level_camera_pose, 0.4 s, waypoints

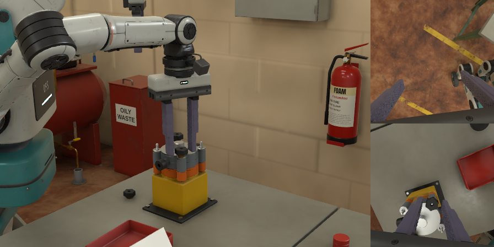R -16 405 1117, 0 100 0, -91 0 -41, 42. L -153 277 1742, 0 100 0, 1 0 -100, 128. Camera 572, 0 30 95, 100 2 0
R496601529500600500409500459042 L462569686500600500501500400128

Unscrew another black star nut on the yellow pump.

R496602529500600500409500459042
